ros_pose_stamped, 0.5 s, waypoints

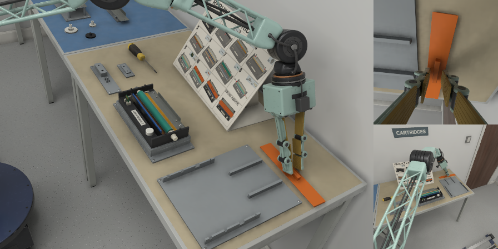R 898 -765 34, -2 -45 -89, 100 -4 0, 27. Base. Camera 197 -1220 818, 43 62 -66, 86 -50 8
pose: {position: {x: 0.8977, y: -0.7651, z: 0.0343}, orientation: {x: 0.702, y: 0.673, z: -0.170, w: 0.161}}
gripper: {position: 0.0274}
base: {forward: 0.0000, left: 0.0000, turn_left: 0.000}

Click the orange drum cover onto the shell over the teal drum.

pose: {position: {x: 0.8974, y: -0.7661, z: 0.0301}, orientation: {x: 0.702, y: 0.673, z: -0.168, w: 0.161}}
